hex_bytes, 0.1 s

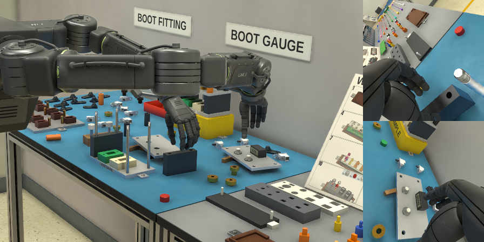R 181 425 1479, 0 100 1, 22 -1 98, 81, tips 13 -10 103, 18 89 104, 3 90 105, -11 90 102, -24 88 86. L 9 468 1478, 8 100 5, -55 0 83, 36, tips 13 -15 105, 18 -63 106, 4 -64 106, -10 -64 102, -23 -66 92. Base. Camera 549, 1 27 96, 100 -4 0

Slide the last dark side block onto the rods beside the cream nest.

80080080080080080000080080080080080080080080080080080080080080080080580585180080080092B8007EB80080181580080081A8008008148007F880F800800800800
